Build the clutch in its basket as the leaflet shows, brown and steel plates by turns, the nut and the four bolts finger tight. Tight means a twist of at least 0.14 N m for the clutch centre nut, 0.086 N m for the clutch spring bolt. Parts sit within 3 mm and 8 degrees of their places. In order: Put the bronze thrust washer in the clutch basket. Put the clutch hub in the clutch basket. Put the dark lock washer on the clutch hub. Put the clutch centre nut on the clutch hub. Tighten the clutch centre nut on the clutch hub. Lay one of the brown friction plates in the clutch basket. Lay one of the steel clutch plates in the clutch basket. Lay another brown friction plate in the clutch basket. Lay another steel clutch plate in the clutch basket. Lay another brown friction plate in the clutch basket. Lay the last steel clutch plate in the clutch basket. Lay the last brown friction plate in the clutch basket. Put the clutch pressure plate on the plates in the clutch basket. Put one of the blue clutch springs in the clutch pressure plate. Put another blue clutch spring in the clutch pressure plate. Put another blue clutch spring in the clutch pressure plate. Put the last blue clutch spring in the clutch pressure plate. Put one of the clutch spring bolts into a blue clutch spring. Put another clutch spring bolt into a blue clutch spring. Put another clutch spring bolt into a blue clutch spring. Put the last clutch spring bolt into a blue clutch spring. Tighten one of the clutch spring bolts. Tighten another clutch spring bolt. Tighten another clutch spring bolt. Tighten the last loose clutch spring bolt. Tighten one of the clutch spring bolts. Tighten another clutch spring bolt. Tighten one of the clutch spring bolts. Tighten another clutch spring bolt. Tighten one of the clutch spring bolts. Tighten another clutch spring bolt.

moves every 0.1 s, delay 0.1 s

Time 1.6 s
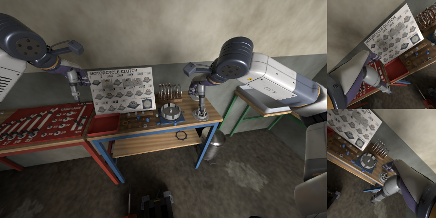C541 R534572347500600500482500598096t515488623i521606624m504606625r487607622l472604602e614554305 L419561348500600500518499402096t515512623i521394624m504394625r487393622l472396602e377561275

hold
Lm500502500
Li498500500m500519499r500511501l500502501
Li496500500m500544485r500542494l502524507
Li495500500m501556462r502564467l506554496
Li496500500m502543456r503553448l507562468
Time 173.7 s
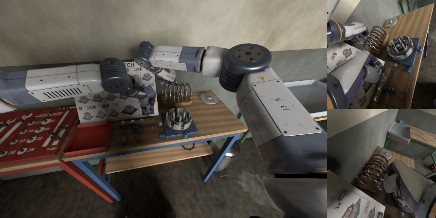C541 R503577392491592537598502519004t515533625i516561626m507544575r490541566l478539559e552530325 L484583343500600500448500414004t515467625i516440625m507456575r490460566l479461560e394534289

hold
R500502501499501500500
R499504502
R497507504499501500500
R497509505499501500500
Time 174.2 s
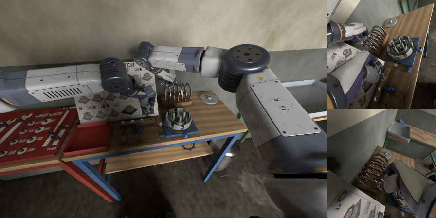C541 R503578392491593536598503518004t515533625i516561626m507544575r490541566l478539559e550532326 L484583343500600500448500414004t515467625i516440625m507456575r490460566l479461560e394534289

R498509504499501500500
R499507503
R499507502
R499506502
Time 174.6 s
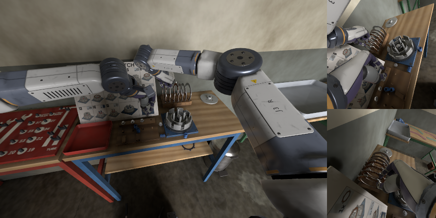C541 R502582394491593535599503517004t515533625i516561626m507544575r490541566l478539559e549534326 L484583343500600500448500414004t515467625i516440625m507456575r490460566l479461560e394534289

R499505502
R500503502
R500502501
hold
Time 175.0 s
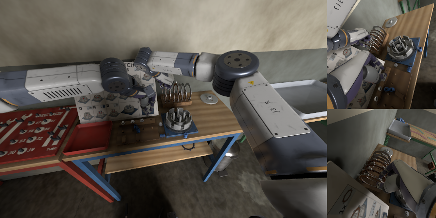C541 R502584395491593536599503517004t515533625i516561626m507544575r490541566l478539559e548534326 L484583343500600500448500414004t515467625i516440625m507456575r490460566l479461560e394534289

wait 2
R501500500t500506500i500494500
hold
R502500500t500506500i500493500
Rt500506499i501493499
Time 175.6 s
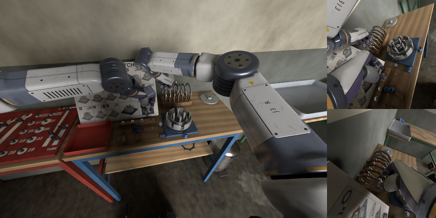C541 R502584395491593536599503517000t515537625i516556626m507544575r490541566l478539559e548535326 L484583343500600500448500414004t515467625i516440625m507456575r490460566l479461560e394534289

Rt500502499i500496499
R501500501t501506498i501493498m500500499r500500499
Rt501511496i502490496m500500497r500500497l501501498
Ri502490496
